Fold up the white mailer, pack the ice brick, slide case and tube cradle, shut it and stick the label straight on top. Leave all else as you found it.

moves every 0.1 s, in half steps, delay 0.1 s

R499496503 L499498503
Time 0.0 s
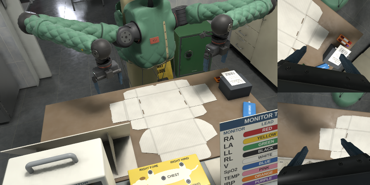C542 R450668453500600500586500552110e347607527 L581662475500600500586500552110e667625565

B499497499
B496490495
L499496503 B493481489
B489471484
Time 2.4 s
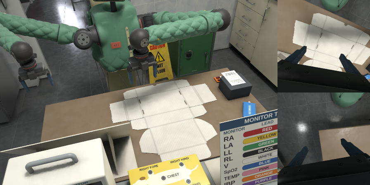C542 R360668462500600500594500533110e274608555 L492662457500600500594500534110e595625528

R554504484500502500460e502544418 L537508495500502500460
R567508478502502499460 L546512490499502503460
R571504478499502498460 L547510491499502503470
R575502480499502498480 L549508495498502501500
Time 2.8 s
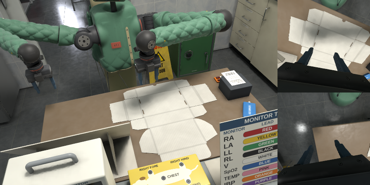C542 R372670458500600501595500532062e277609541 L500664455499600500595501532050e600628531

R577504479499502498500 L552508495498504501500
R582506476501502497500 L554512492
R592506469500504496500 L562516489498502501500
R603508465 L568516487498504501500e526520522
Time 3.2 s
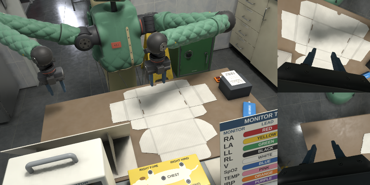C542 R387671453501600501595499531050e286599532 L510667453498600500595502531050e604631535

R614510463499504498500 L577518486499504503500e528522525
R617508463 L577518486499504503500e527524523
R619508464500504496500 L578518485
R618508462 L577518486498504501500
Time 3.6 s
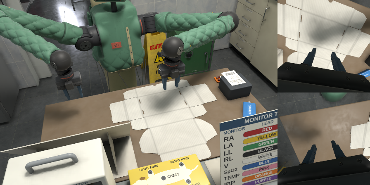C542 R410674445501600501596498528050e307585517 L526671450497600499596503528050e611635542

R618510462500504496500 L577518486498504501500
R618510462 L577516486498504501500
R617508463498502497500e601508414 L575518487499504503500
R614508463498504497500e582542405 L574518486499504503500
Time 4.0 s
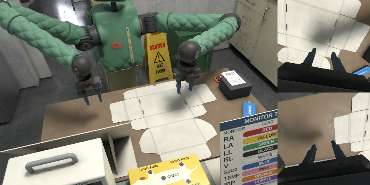C542 R435677437503600502596497526050e329577502 L542676446496600499597505525050e617640548

R611510462e574560400 L571520485498504501500e514518515
R611510462501504497500e581558408 L568522487e511518514
R612510464500504496500e592550417 L562530489498502501500e511524510
R613516465e593558419 L550540492
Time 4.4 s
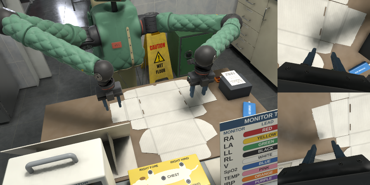C542 R458679429504600502597495523050e345585484 L557681443494600499597506523050e621643553

R595534470499502498500e577576420 L533548496500502500500
R569556477499502498500e561576432 L515552497
R537574488e544562450 L500556500
R512574497e525548465 L497548502
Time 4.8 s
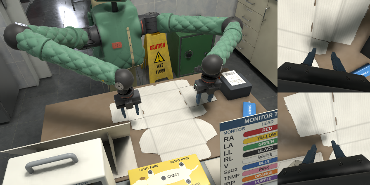C542 R477689423505600502597495522050e359598470 L563692442494600499597506522050e623649555

R499550503 L497528502
L497508502
L497498502
hold
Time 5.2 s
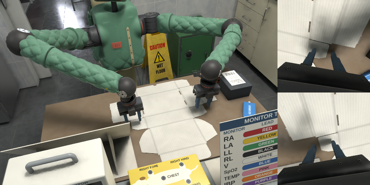C542 R477698423506600501597494522050e361602467 L563698442494600499597506522050e624652555

hold
hold
R497496499 L496496500
R494496502 L496494500
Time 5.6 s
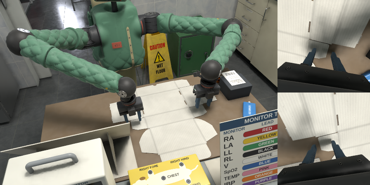C542 R477698423506600501597494522050e361603467 L563698442494600499597506522050e624652555

R494496502 L496494500
hold
hold
hold
R501506502 L497508502
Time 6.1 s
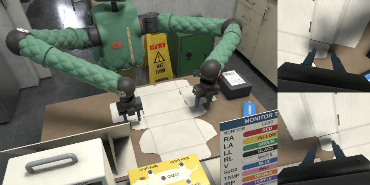C542 R477697423506600501597494522050e361602467 L563697442494600499597506522050e624652555

R503516501502502499500 L494518502
R506524501 L494522502
R506524501e516530480 L494520502
R510514505e515534479 L488512500498502501500
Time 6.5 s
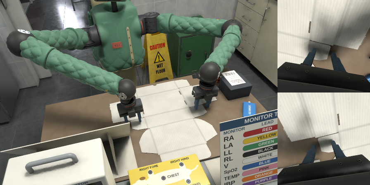C542 R478701423506600502598494521050e362604466 L562701442494600499597506522050e624653555

R515502505e513534480 L482502497
R513500506e515530483 L482500497500500500500
R507498503e513522487 L488498500
R505492504500500500500e511520488 L493494500501500497500
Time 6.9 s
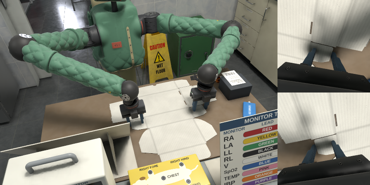C542 R480702423505600502598494521051e363608464 L560702441494600498597506522051e623654553

R505486504498500501500e513520487 L493486500501500497500
R505480504498500504500e515524486 L491478501501500494500
R508476505497498507500e518528484 L489474502500500493500
R510474505498500508500e519538478 L487472501502502492500
